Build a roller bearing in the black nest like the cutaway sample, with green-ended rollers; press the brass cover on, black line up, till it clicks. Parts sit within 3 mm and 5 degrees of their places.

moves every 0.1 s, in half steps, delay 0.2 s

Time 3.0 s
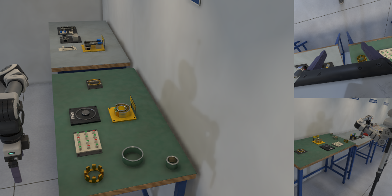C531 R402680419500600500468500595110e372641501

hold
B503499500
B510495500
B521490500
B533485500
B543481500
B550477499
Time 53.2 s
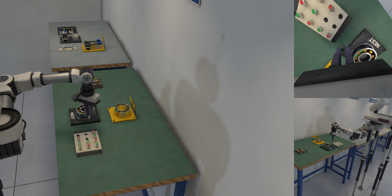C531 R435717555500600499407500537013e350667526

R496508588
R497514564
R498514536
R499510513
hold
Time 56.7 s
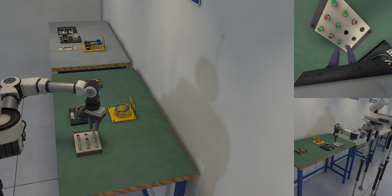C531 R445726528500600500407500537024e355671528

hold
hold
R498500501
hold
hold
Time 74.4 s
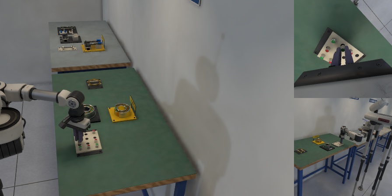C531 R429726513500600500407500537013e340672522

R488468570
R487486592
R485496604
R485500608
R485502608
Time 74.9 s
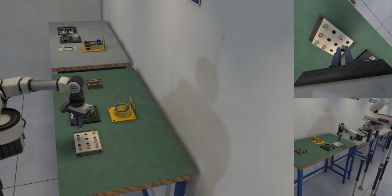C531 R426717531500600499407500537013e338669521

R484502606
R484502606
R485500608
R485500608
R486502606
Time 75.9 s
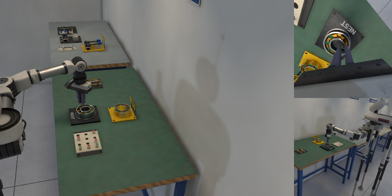C531 R419719581500600499407500537013e349670526

R501504502
hold
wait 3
R497502499
R497506499
R497514499
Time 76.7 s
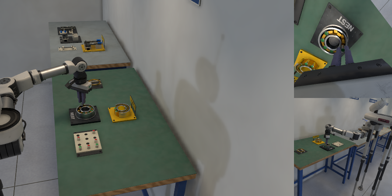C531 R419720583500600500407500537013e349670526

R499520498
R500522500
R502518499500500500512
R500512500
R500506500
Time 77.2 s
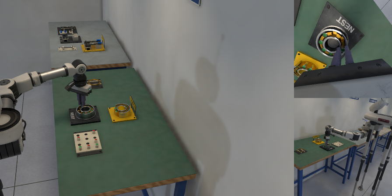C531 R419725583500600500407500537013e349672526

hold
hold
hold
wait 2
R508488482
R518478460
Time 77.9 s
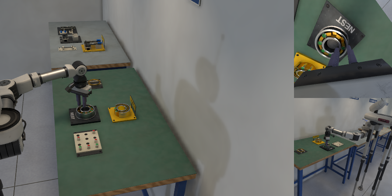C531 R419725582500600500407500537025e349673526

R532480430
R542492409e490504496
R546498396
R547500394
R547500394
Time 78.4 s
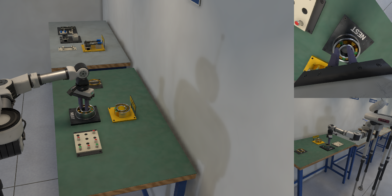C531 R427722564500600500407500537025e346672525

R547500396
R547500396
R547500396
R547500394
R547500394
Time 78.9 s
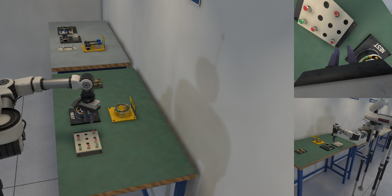C531 R438722538500600501407499537025e350671526

R546506396e550508516
R543514402
R535528423
R522536450
R510530476
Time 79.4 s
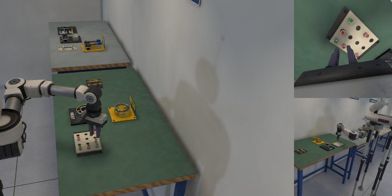C531 R449725513499600501407499537025e362672530

R503516492
R501506502
hold
hold
hold
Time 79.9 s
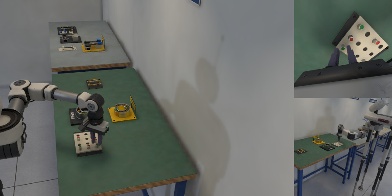C531 R451729510500600500407500537025e363674531

hold
R500506500
R501514502
R501514502
R501510502
hold
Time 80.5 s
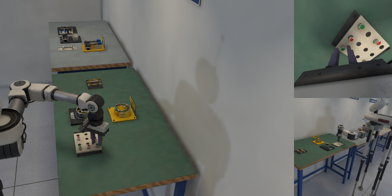C531 R451731510500600500407500537025e363675531

hold
R500500500500500500485
hold
R500502500
hold
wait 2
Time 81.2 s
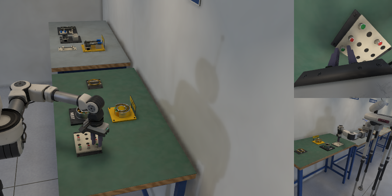C531 R451732510500600500407500537014e363676531

hold
R500500500500500500496
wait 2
R500484500
R498466501
R496440506
R491428515
R478442542
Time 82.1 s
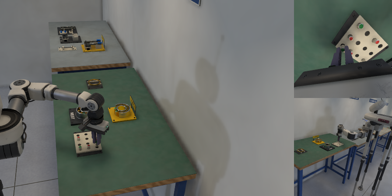C531 R450726510500600500407500537013e363672531

R464468569
R453488589
R450496597
R447500600
R447502600
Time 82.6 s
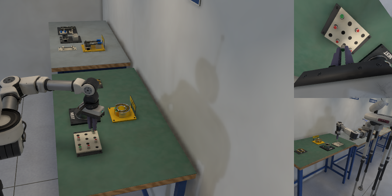C531 R441717528500600499407500537013e352669527

R446502599
R446500599
R447500600
R447500600
R447502600
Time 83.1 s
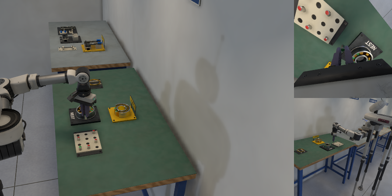C531 R428717553500600499407500537013e344670524

R449502595
R457508579
R470512558
R485514530
R496510510
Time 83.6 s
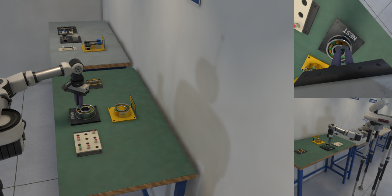C531 R416719575500600499407500537013e343671524

hold
hold
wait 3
R503502501
R503504501
R503512501
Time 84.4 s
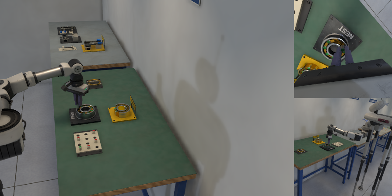C531 R416720576500600500407500537013e343671524

R500520500
R500522500
R500520500500500500511
R500512500
R500506500
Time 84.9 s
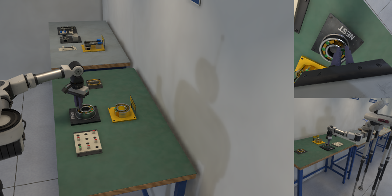C531 R416724577500600500407500537013e343673524

R500502500
hold
hold
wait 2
R504488483e495502498
R508478462
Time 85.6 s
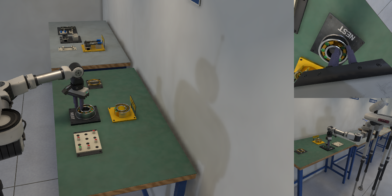C531 R416725577500600500407500537024e343674524

R515480431
R519492410
R524498397
R524500392
R524500392
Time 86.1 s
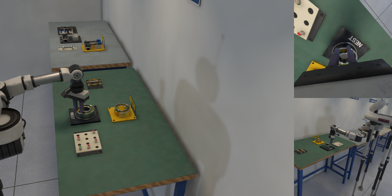C531 R420722559500600500407500537024e338673521

R522500393
R522500393e497506499
R522500393
R525500394
R523502395
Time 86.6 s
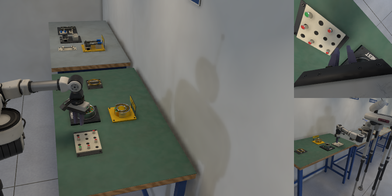C531 R425722531500600501407500537024e337674520

R523508395
R521516400
R516528424
R510536452
R506528478
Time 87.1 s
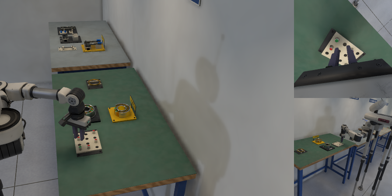C531 R431725507500600501407499537024e343674523

R501516493
hold
hold
hold
hold
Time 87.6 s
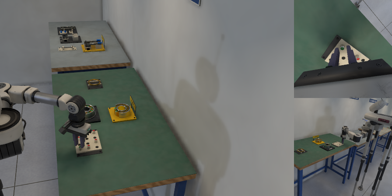C531 R431729504500600500407500537024e344676524

hold
R502506499
R504512498
R504514498
R502510499
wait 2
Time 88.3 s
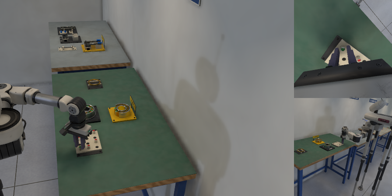C531 R432732504500600500407500537024e344677524

R500500500500500500485
hold
R500502500
hold
hold
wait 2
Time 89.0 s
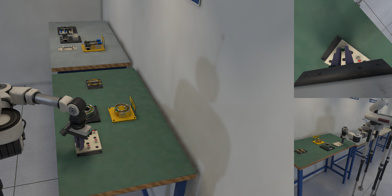C531 R432732504500600500407500537013e344677524

hold
R500486500
R501466502
R499440507e498480501
R495426519
R489442552
R483470583
R477492605
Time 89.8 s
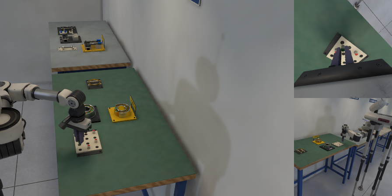C531 R431719507500600500407500537013e343672524

R476498614
R475500617
R475500617
R475502617
R475502617
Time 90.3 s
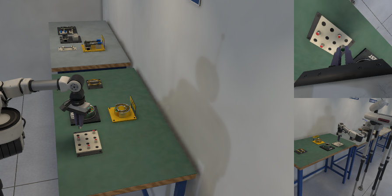C531 R425717534500600499407500537013e338672521

R475502617
R476502614
R481508595
R485514569
R494514537
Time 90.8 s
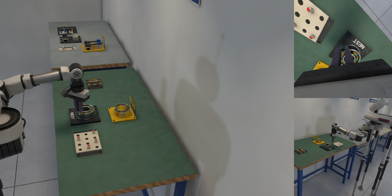C531 R419718563500600499407500537013e341672522

R499510513
hold
hold
R500500500
hold
